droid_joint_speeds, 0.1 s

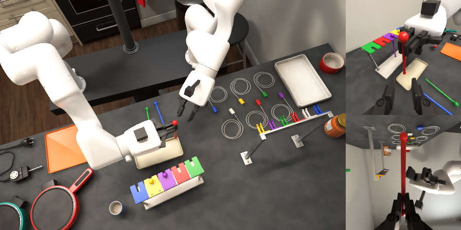R joints 36 24 -17 105 98 83 52, 523 97 234, -17 98 -9, -98 -17 0, 6. L joints -108 45 127 165 27 -11 -63, 468 169 197, 61 -61 -50, -71 -71 0, 32. Camera 822 97 1015, -40 3 -92, 24 97 -8

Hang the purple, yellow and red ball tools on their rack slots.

[-0.01, 0.04, 0.00, -0.04, 0.00, 0.02, 0.01, 1.00, 1.17, -0.07, -0.89, -0.35, -0.15, -0.51, 0.00, 0.64]
